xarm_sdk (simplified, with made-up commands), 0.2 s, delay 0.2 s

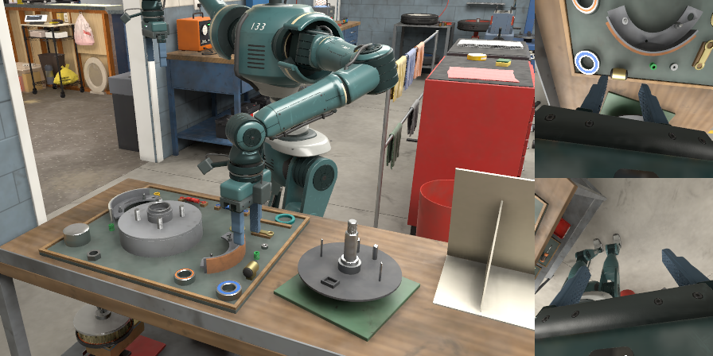R 302 -286 1187, 0 0 -100, 0 -100 0, 110. L 409 515 968, 0 0 -100, -88 -47 0, 48. Base. Camera 810 1270 1444, -47 -79 -39, -86 51 0
right.set_servo_cartesian([301.7, -286.4, 1187.3, -180.0, 0.0, 0.0])
right.set_gripper_position(850)
left.set_servo_cartesian([409.2, 514.6, 968.2, 180.0, -0.1, -62.2])
left.set_gripper_position(373)
base.move(0.0, 0.0, 0.0)

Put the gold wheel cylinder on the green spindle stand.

right.set_servo_cartesian([302.0, -286.5, 1187.7, -180.0, 0.0, 0.0])
left.set_servo_cartesian([408.9, 536.9, 948.5, 180.2, 0.0, -57.3])
